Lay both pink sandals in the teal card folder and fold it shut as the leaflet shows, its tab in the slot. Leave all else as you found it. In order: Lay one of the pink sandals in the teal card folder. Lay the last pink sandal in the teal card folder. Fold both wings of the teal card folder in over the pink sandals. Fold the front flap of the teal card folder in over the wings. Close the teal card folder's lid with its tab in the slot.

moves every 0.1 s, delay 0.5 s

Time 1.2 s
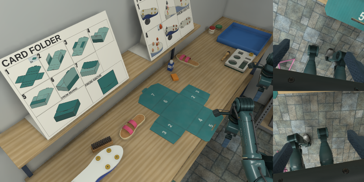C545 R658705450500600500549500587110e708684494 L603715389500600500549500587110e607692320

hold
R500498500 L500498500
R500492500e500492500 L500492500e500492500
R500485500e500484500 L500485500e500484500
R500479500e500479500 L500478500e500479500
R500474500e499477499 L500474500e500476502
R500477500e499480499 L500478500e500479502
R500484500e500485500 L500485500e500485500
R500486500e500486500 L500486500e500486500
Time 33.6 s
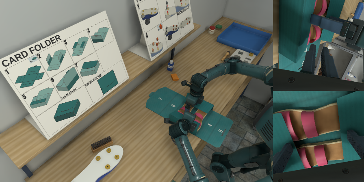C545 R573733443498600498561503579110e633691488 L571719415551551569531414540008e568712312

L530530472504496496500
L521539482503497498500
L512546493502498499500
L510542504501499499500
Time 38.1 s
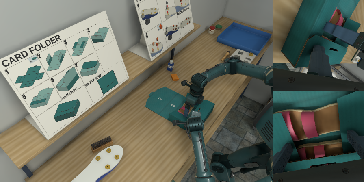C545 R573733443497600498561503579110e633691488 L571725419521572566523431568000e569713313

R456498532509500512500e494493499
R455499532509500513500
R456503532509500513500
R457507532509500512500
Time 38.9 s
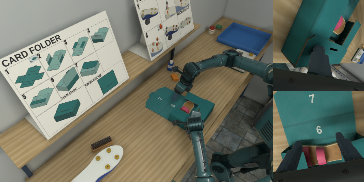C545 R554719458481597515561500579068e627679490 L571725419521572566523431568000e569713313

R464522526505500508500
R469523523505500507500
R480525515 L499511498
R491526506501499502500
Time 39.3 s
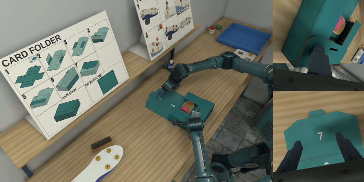C545 R536723472466590527562500579068e623681487 L571725419521572566523431568000e569713313

R497521502
R499515501500500501500
R499508499
hold
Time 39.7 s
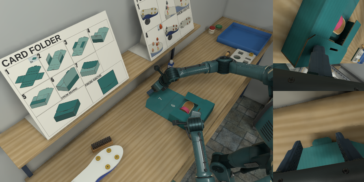C545 R520733485456583535562500579068e618684482 L571725419521572566523431568000e569713313

R500503500
hold
hold
R503503499
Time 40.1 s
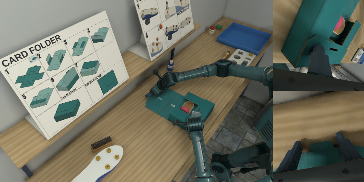C545 R519741486454582535561500579068e617688479 L571725419521572566523430568000e569713313

R505503499500500500474
R505503498
R504503499
R501503497
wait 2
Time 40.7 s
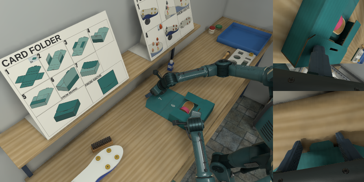C545 R519741485454581535561500579067e618688480 L571725419521572566523430568000e569713313

hold
hold
R499495498501500502490
R500486498504500506500
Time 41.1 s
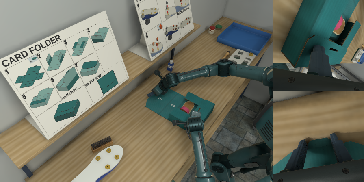C545 R521741485454581536561500579047e619689481 L571725419521572566523430568000e569713313

R501477497507500510500e510495510
R503472496509501513500
R505469495510500515500
R507469493510500516500
R509470492510500516500
R510471491510500516500
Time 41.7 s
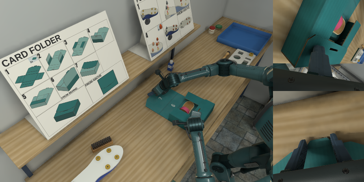C545 R521738485450578539561500579047e620689482 L571725419521572566523430568000e569713313

R512472490510500516500
R514472489510500516500e511501505
R515475489510500515500
R515478489509500514500
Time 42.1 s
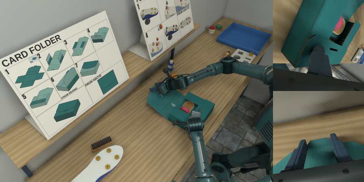C545 R523727484438561549561499579047e626688486 L571725419521572566523430568000e569713313

R512484492506499511500
R507490495503499508500
R501497499500500503500
R496504503497500498500
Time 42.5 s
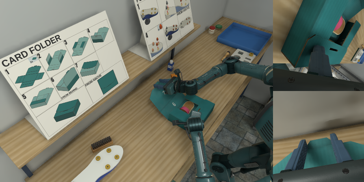C545 R528714480427536558562499579047e631689488 L571725419521572566523430568000e569713313

R489513508493500492500
R485520512490500488500
R484524512489500486500e491493499
R485526511489500486500e489493498
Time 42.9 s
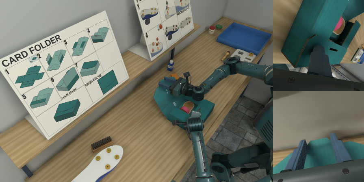C545 R534706475422515561561499579047e634691489 L571725419521572566523430568000e569713313

R486527509489499486500
R489526507490499486514
R493516503494500491511
hold
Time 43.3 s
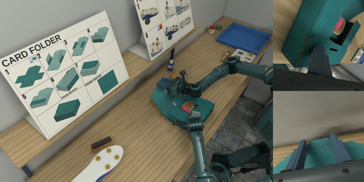C545 R531709477423524560561500579047e633690489 L571725419521572566523430568000e569713313

hold
R500501501
hold
hold
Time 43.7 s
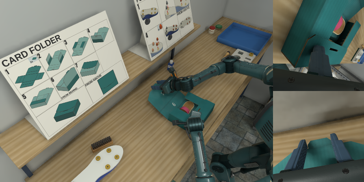C545 R524721482432552552561500579052e628688487 L571725419521572566523430568000e569713313

hold
hold
hold
R499502501
hold
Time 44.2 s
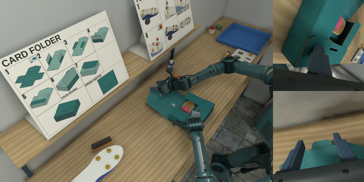C545 R524722483434554552562500579058e627688487 L571725419521572566523430568000e569713313

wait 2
R495503504496500496500 L499513497
R492506508493500491460 L499515497
R491507509491499488460
R492507507490499486460
R493506505489500485460
R494506504489500485465
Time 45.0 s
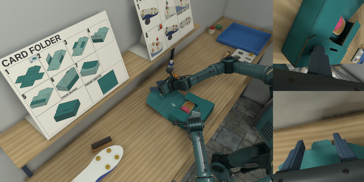C545 R524723483434554552562500579058e627688487 L571725419521572566523430568000e569713313

R495505503489500486500
R496505503489500487500
R495508503492500489500
R494512504495500492500
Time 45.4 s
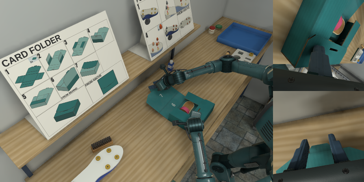C545 R521725486442568545561500579040e623685485 L571725419521571567523430567000e569713313

R494517504497500496500
R494519505 L500515497
R498514502
R502507498e505499504
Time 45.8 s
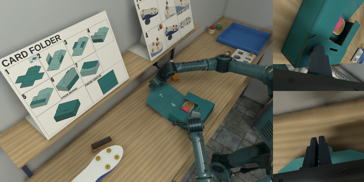C545 R519727487459585532561500579004e614681480 L571725419521571567523430567000e569713313

R504502497501500502500e507500508
R504501497502500503500
R505502496503500503500
R506503495503500502500
